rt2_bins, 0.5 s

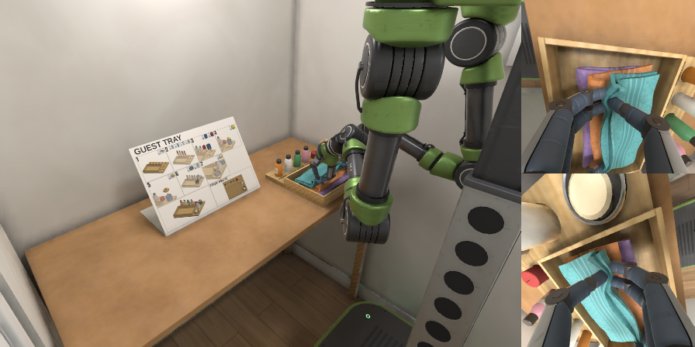R 421 -240 61, 21 -1 -98, -93 30 -20, 1, tips 0 -9 142, 12 10 145, -12 9 145. L 420 -62 62, 22 0 -98, 98 0 22, 0, tips 0 8 142, 12 -9 145, -12 -9 145. Base. Camera -171 807 677, 63 -60 -50, -69 -72 -2

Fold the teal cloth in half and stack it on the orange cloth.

0 126 128 126 128 128 128 255 128 125 130 128 131 129 128 132 130 126 128 126 128 127 128 255 128 131 130 128 124 130 128 124 130 128 128 128
